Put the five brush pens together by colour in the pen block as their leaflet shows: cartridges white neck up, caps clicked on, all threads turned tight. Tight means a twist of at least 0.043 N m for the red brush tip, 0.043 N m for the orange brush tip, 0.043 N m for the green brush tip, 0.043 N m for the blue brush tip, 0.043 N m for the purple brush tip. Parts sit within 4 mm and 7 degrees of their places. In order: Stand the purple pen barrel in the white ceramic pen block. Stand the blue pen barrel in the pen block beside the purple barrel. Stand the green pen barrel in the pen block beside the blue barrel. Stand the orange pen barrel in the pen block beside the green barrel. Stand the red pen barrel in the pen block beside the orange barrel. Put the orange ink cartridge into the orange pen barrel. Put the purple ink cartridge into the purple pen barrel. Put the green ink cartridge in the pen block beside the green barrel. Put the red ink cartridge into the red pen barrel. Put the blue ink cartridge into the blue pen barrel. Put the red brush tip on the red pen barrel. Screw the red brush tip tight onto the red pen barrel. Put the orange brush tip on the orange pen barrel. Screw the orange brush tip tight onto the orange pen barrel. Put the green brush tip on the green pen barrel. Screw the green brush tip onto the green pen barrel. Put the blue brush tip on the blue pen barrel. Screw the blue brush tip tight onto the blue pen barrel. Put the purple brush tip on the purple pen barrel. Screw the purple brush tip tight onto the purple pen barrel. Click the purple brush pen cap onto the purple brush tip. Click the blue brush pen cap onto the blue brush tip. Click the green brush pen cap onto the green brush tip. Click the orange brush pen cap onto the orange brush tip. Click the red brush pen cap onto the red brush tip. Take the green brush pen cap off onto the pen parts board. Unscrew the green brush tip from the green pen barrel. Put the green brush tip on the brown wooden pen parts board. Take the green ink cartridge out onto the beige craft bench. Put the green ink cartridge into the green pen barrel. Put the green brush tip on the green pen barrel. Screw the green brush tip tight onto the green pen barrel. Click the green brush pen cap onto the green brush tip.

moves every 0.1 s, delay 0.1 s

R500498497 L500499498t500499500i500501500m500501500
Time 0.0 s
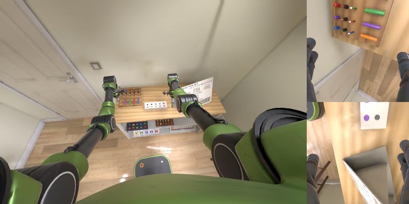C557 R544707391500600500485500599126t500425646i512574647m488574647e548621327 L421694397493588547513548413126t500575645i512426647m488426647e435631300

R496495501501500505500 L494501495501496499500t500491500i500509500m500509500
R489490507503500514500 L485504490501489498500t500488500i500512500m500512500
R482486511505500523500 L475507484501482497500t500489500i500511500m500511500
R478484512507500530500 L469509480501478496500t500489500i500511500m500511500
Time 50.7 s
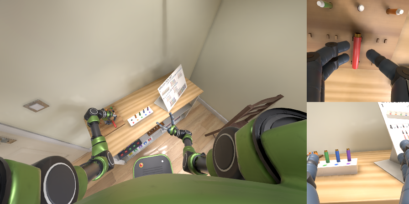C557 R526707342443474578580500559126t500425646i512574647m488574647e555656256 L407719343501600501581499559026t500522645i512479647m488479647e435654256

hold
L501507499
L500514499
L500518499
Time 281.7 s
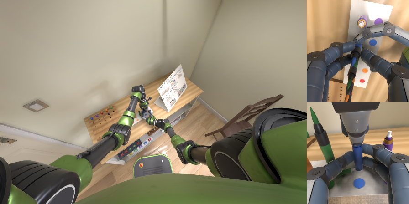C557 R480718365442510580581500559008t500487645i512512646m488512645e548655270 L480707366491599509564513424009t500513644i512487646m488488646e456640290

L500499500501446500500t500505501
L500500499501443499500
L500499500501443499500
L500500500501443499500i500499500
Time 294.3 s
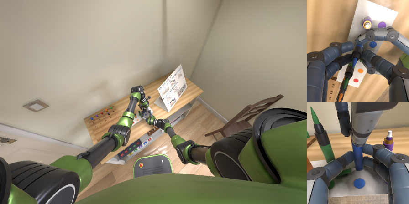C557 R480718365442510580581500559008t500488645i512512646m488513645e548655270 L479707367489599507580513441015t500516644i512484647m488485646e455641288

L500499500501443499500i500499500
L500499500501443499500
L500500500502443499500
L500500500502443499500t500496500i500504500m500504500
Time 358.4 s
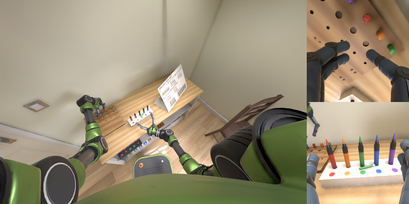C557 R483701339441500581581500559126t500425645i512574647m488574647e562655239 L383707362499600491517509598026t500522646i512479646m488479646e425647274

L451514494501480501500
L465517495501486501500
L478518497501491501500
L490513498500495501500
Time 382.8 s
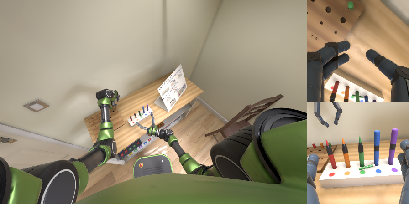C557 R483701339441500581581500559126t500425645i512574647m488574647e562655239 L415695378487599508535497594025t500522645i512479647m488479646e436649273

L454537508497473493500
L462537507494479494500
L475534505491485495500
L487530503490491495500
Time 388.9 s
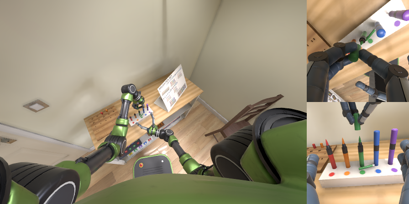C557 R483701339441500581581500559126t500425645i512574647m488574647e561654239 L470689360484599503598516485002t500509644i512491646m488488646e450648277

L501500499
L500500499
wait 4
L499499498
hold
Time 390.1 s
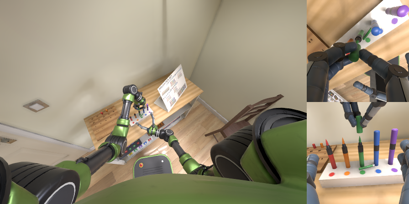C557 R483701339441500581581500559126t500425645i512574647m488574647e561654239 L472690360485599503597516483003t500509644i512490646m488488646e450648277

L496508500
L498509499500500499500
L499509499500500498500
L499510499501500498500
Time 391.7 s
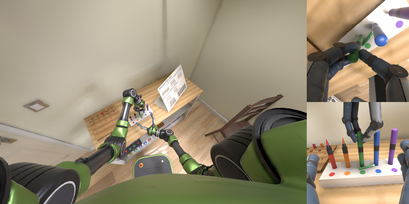C556 R483701339441500581581500559126t500425645i512574647m488574647e561655239 L471701361488599504598513484002t500508643i512491646m488488646e449648276

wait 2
L499503498
L499500498
Lt500493496i500508497m500508497
Lt500504500i500498499m500499499
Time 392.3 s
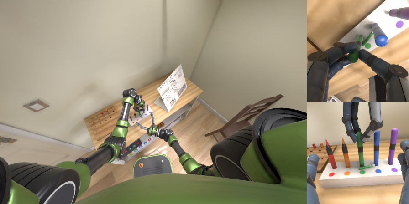C556 R483701340441500581581500559126t500425645i512574647m488574647e561655239 L470700361488599504598513484002t500508643i512490646m488488646e449648276

L500501498t500512502i500491501m500493501
Lt500512502i500489501m500492501
Lt500510502i500490501m500492501
Lt500504501i500496501m500496501
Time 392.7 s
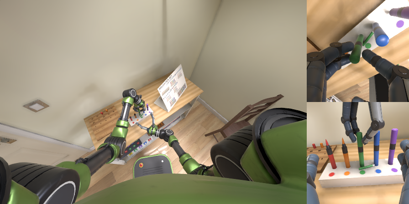C557 R483701339441500581581500559126t500425645i512574647m488574647e561654239 L470701360488599503598513484017t500518645i512484646m488483646e449648275

Li500499500m500499500
L500498499t500501500m500499500
L500490499
L499481499501499500500
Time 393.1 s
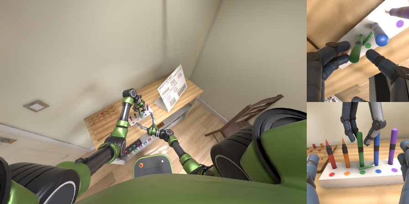C557 R483701339441500581581500559126t500425645i512574647m488574647e561654239 L470701360488599503598513484025t500522646i512479647m488479647e449648275

L494470499503497499500
L487465500507494499500
L472466503510486500500
L457471505512477500500
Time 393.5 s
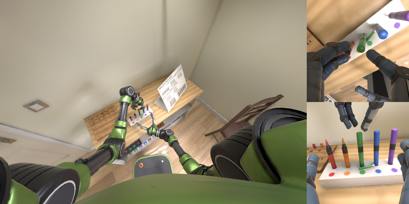C557 R483701339441500581581500559126t500425645i512574647m488574647e561654239 L467690360488599508599512489026t500522646i512480647m488479647e448649274

L444481507511468499500
L438490508509463499500
L435499509506459498500
L435505510505458497500
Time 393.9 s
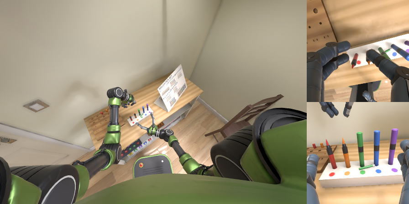C557 R483701339441500581581500559126t500425645i512574647m488574647e561655239 L448684364485598515595510530026t500522646i512480647m488479647e444651268

L436510510505457496500
L437514510504457495500
L437517509504458494500
L438519509505460494500
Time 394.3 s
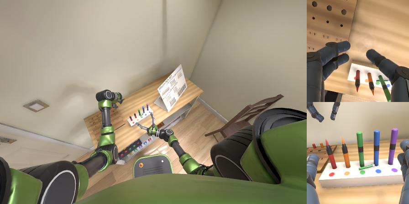C557 R483701339441500581581500559126t500425645i512574647m488574647e561654239 L424688368484598511566503575026t500522646i512480647m488479647e439652266

L439523509504462494500
L441527509503464493500
L444532509501467493500
L448536508499471493500
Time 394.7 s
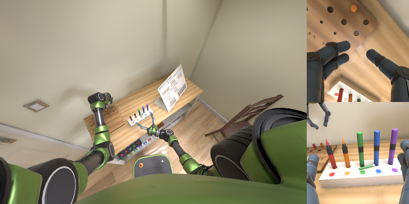C557 R483701339441500581581500559126t500425645i512574647m488574647e562655239 L402696371489599508524495597026t500522646i512480647m488479647e434651268

L455537507496476494500
L464536506494481494500
L476533504492487495500
L487529502491492495500
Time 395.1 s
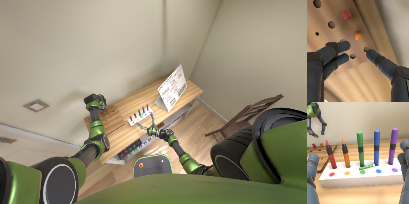C557 R483701339441500581581500559126t500425645i512574647m488574647e562654239 L386710374497600500494500600026t500522646i512480647m488479647e427646277

L496518501
L500507500497499499500
hold
L501498499500500500500
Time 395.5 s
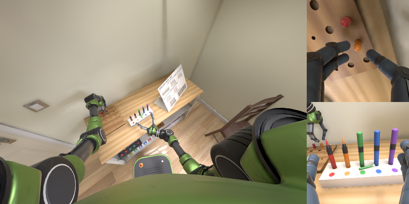C557 R483701339441500581581500559126t500425645i512574647m488574647e562654238 L384716374500600492490508599026t500522646i512480647m488479647e423641284

hold
L501500499
L501507500
L502514500
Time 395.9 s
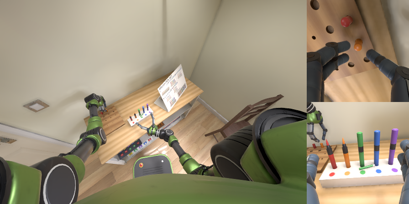C557 R483701339441500581581500559126t500425645i512574647m488574647e562654239 L384716374501600492490508599026t500522646i512480647m488479647e423641285

L502518500
L502518500
L501514499
L501510499t500495500i500505500m500504500
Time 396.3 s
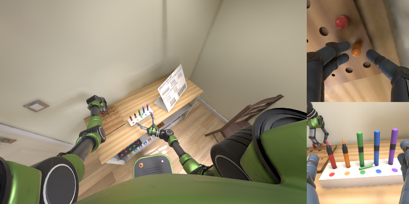C557 R483701339441500581581500559126t500425645i512574647m488574647e562654239 L385723375501600492490508599026t500522646i512480647m488479647e422639287

L500505499m500505500
Lt500495500i500505500m500505500
Lt500495500i500505500m500505500
Lt500495500i500505500m500505500
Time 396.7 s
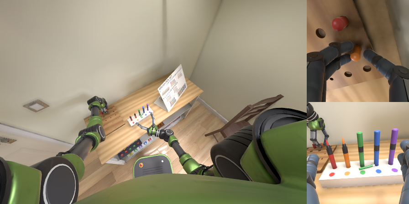C557 R483701339441500581581500559126t500425645i512574647m488574647e562654239 L385725375501600492490508599016t500517646i512484647m488483647e421638288

L501499499t500495500i500505500m500505500
Lt500495500i500506500m500505500
Lt500497500i500503500m500505500
Lt500498499i500502499m500501499
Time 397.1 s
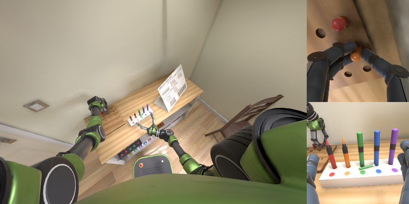C557 R483701339441500581581500559126t500425645i512574647m488574647e562654239 L385725375500600492490508599007t500513646i512489647m488488647e421638288

Lt500492496i500507497m500505497
Lt500485492i500512494m500510495
Lt500482491i500515493m500514494
L501497499
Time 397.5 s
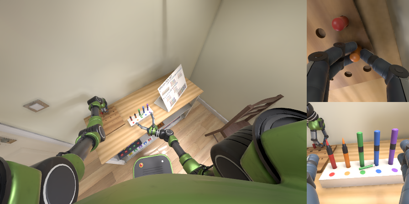C557 R483701339441500581581500559126t500425645i512574647m488574647e562654239 L385725375501600492490508599003t500510644i512490646m488489646e421638288

L501491499
L501483499t500485493
L505473498500501500500
L511466496500502500500
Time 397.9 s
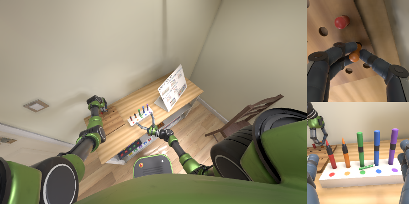C557 R483701339441500581581500559126t500425645i512574647m488574647e562654238 L385722375500600492490508599002t500510644i512491646m488490646e422639287

L523463493499508500500
L536464490499516500500
L547468487499524501500
L553471486498530501500
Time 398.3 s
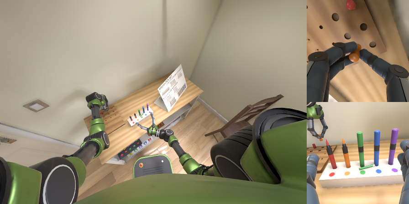C557 R483701339441500581581500559126t500425645i512574647m488574647e562654239 L394709372499600492503508600002t500510644i512491646m488490646e427644281

L554475486498534501500
L553477486498537500500
L551480486498538500500
L549482486498538500500
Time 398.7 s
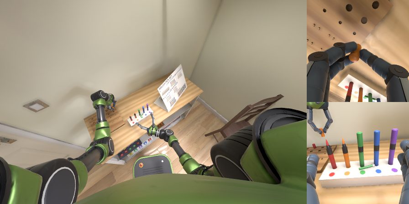C557 R483701339441500581581500559126t500425645i512574647m488574647e561654239 L413700367493599492543510590002t500510644i512491646m488490646e433648274

L548482487498537500500
L549483487497537500500
L550483487497537501500
L552483486498538501500
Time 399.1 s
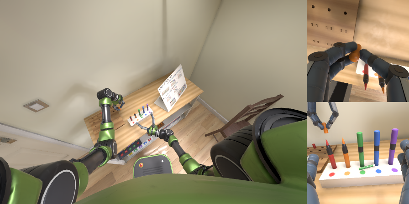C557 R483701339441500581581500559126t500425645i512574647m488574647e562654239 L428694363489599493575512565002t500510644i512491646m488490646e438650272

L555484485498536500500
L556486485498534500500
L552492486498528500500
L545498487498522500500
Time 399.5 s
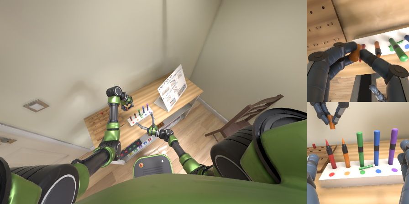C557 R483701339441500581581500559126t500425645i512574647m488574647e561655239 L450688357485599498597515520002t500510644i512491646m488490646e443650271

L535505490499515500500
L525508492499509499500
L514507495
L506503498500502499500
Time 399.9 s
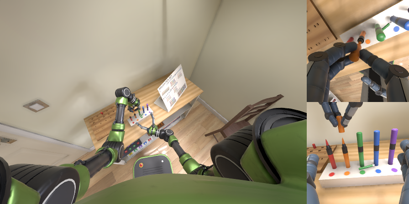C557 R483701339441500581581500559126t500425645i512574647m488574647e561654239 L462690354485599499599515502002t500510644i512491646m488490646e447650270

hold
hold
L500499499
Lt500486494m500513494
L498502498
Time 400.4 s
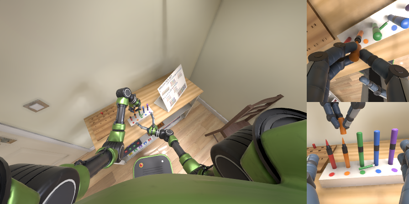C557 R483701339441500581581500559126t500425645i512574647m488574647e561654239 L463690354485599499599515501002t500510644i512491646m488490646e447651270

L495506497
L495509497
L497509498
L499509499501500499500
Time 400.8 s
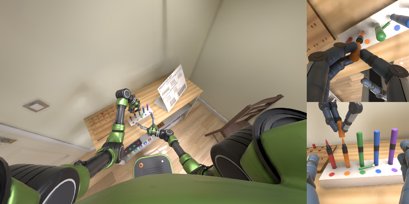C557 R483701339441500581581500559126t500425645i512574647m488574647e561654239 L461692354485599499599515501002t500510644i512491646m488490646e447651269

L500509499
L500510498501500499500
L500509498501500499500
L500509499
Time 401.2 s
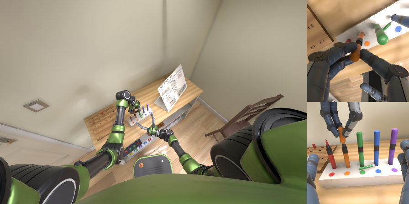C557 R483701339441500581581500559126t500425645i512574647m488574647e561654239 L461696354486599500599514501002t500510644i512491646m488490646e446651268

L500508499
L500508499
L500507499
L500506499
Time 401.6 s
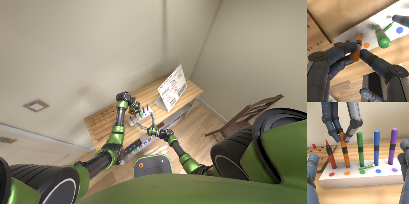C557 R483701339441500581581500559126t500425645i512574647m488574647e561655239 L461699353487599500599513501002t500510644i512491646m488490646e446652267

L500506499
L500507499
L500507499
L499506499500500500500
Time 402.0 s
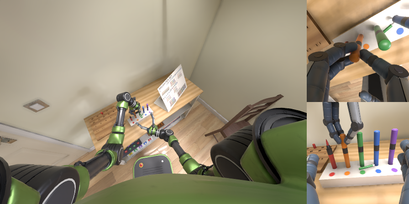C556 R483701339441500581581500559126t500425645i512574647m488574647e561655239 L461700354487599501599513502002t500510644i512491646m488490645e446652268

L499506498
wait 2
L499503498
L499500498t500489496i500511496m500509497
L499500498t500496499i500504499m500503499
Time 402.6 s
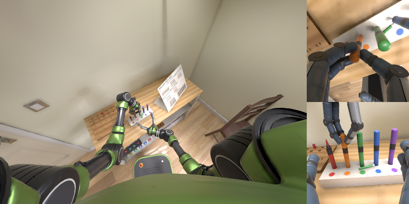C556 R483701340441500581581500559126t500425645i512574647m488574647e561655239 L461701354487599501599513502002t500510644i512491646m488491645e446652268

Lt500501500i500499500m500499500
L500501498t500502500i500498500m500498500
Lt500503500i500497500m500497500
Lt500504500i500496500m500496500
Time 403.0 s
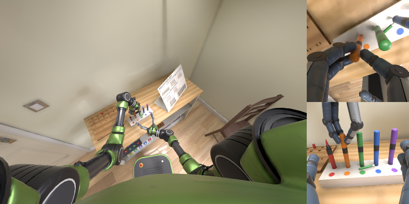C557 R483701339441500581581500559126t500425645i512574647m488574647e561655239 L461700354487599501599513502006t500512645i512489646m488489646e446652267

Lt500508500i500491500m500491500
Li500491500m500491501
Li500494500m500495501
Lm500499501
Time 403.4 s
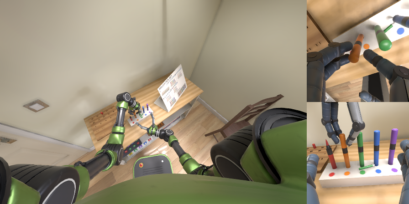C557 R483701339441500581581500559126t500425645i512574647m488574647e561654239 L461701353487599501599513502017t500518645i512483646m488483646e446652267

L500498499t500502500m500499500
L500490499
L499481499
L494470500503498500500
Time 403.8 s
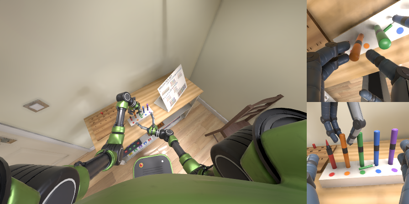C557 R483701339441500581581500559126t500425645i512574647m488574647e561654239 L461700353487599501599513502025t500522645i512479646m488479646e446652267

L487465500506494500500
L472466502510486500500
L457472504512478500500
L444481506511471499500
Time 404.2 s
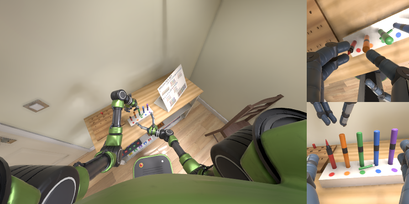C557 R483701339441500581581500559126t500425645i512574647m488574647e561654239 L454687355487599508598512514026t500522645i512479646m488479646e445652265

L438490508509466499500
L435499509506463498500
L435505510505462497500
L435510510505462496500
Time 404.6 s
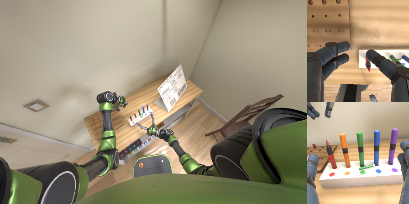C557 R483701339441500581581500559126t500425645i512574647m488574647e561655239 L432684358485598512584507554026t500522645i512479646m488479646e441653261

L435514509505462496500
L436517508505462496500
L437520508504463495500
L439524509503465495500
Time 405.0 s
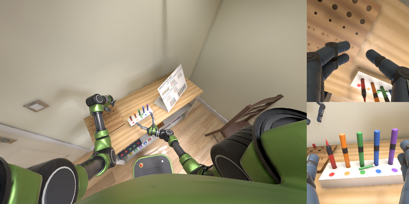C557 R483701339441500581581500559126t500425645i512574647m488574647e561655239 L409689362486599510549498587026t500522645i512479646m488479646e437653261

L440528509502468495500
L444532509501471495500
L448535508498474494500
L456536506496479494500
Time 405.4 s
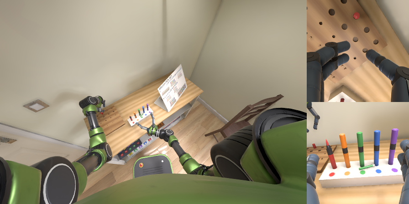C557 R483701339441500581581500559126t500425645i512574647m488574647e562654239 L387700365490599506511495599026t500522645i512479646m488479646e431651266

L464535505493484494500
L476533504492489494500
L487528502491493495500
L496518500494496496500
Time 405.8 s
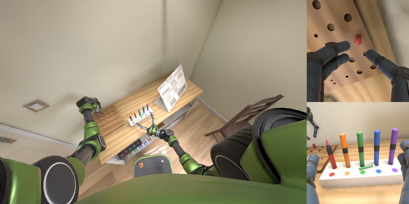C557 R483701339441500581581500559126t500425645i512574647m488574647e562654239 L375713367499600496492504600026t500522645i512479646m488479646e422645277

hold
L501501499500500500500
hold
hold
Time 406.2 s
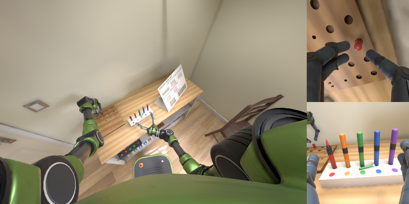C557 R483701339441500581581500559126t500425645i512574647m488574647e562654239 L374716367501600492490508599026t500522645i512479646m488479646e419642281

hold
hold
L501499500
L502498500
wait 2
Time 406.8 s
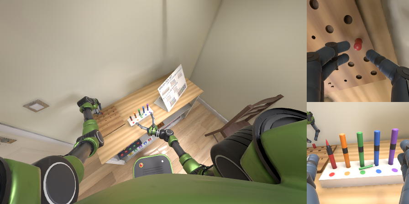C557 R483701339441500581581500559126t500425645i512574647m488574647e562654239 L375716367501600492490508599026t500522645i512479646m488479646e419642281

hold
L501507499
L501515500
L501519500
